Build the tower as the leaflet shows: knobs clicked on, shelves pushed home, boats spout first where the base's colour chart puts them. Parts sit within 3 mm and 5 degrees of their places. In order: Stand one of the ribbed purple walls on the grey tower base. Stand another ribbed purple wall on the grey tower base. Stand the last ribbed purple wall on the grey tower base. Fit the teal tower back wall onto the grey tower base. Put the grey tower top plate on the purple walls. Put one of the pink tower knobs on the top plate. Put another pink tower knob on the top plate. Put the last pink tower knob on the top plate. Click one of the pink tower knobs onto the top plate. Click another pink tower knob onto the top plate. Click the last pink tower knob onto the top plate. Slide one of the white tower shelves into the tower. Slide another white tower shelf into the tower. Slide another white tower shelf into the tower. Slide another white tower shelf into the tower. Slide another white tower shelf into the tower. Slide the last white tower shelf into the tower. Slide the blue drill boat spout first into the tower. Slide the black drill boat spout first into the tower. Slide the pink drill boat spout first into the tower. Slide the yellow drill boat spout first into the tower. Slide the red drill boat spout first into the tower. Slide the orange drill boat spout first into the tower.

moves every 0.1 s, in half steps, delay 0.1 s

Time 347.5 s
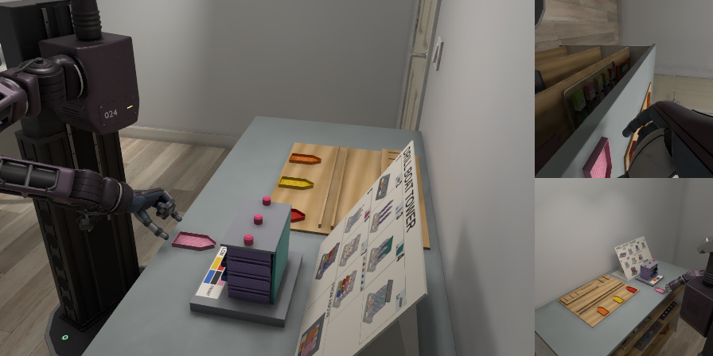C528 R450643459572567483523500597037t513505604i512573605m506536562r491533555l482533550e354586433

R512528500500504500500
R514532499
R510526499
R506516501
hold
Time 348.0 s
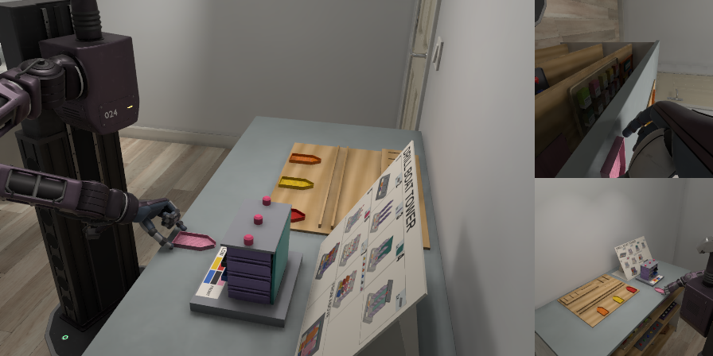C528 R452649458572567482524500597037t513505604i512573605m506536562r491533555l482533550e358589432

hold
Rt500506500i500495500
hold
Ri500495500
Rt500504500i500495500
Rt500501500i500498500
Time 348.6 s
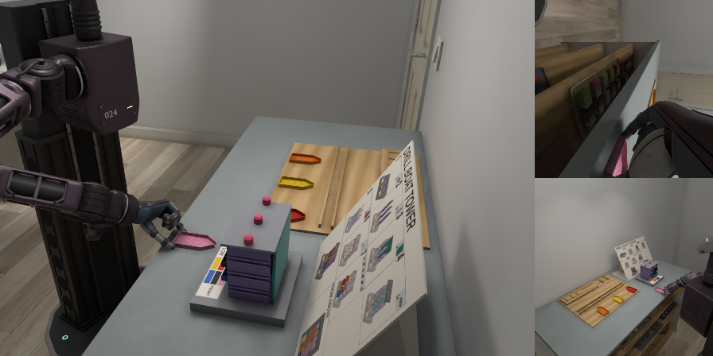C528 R452649458572567482524500597030t512510604i513569605m506536562r491533555l482533550e358589432

Rt501506500i501494500m500500499r500501499l500500499
Rt501511499i501490499m500500497r500500497l501500498
Rt501512499i501489499
Rt501513498i501487498m500500497r500500498l501500498
Rm500500497r500500498l501500498
Rt501513498i501487498r500500498
Rm500500497r500500498l500500498
hold
Rm500500498r500500498l500500498
